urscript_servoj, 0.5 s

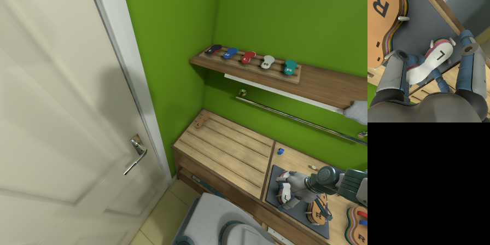R joints 78 -83 9 136 1 28 -82, 393 -147 820, 12 -1 -99, 8 100 0, 29, tips 0 -25 155, 97 0 156, 0 23 155, -97 0 156. Torso joints 528. Base. Camera 3 205 1496, 53 35 -77, 55 -83 0
servoj([1.3698, -1.4419, 0.1571, 2.3734, 0.0202, 0.4929, -1.4273])
rq_move(209)
set_thumb([0.000, -0.025, 0.155])
set_index([0.097, 0.000, 0.156])
set_middle([0.000, 0.023, 0.155])
set_ring([-0.097, 0.000, 0.156])
set_torso([0.528])
set_base([0.000, 0.000, 0.0000])

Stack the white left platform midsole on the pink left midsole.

servoj([1.3697, -1.4409, 0.1617, 2.3762, 0.0196, 0.4851, -1.4273])
rq_move(169)
set_thumb([0.000, -0.038, 0.157])
set_index([0.112, 0.000, 0.147])
set_middle([0.000, 0.038, 0.157])
set_ring([-0.113, 0.000, 0.147])
set_base([0.000, 0.000, 0.0002])
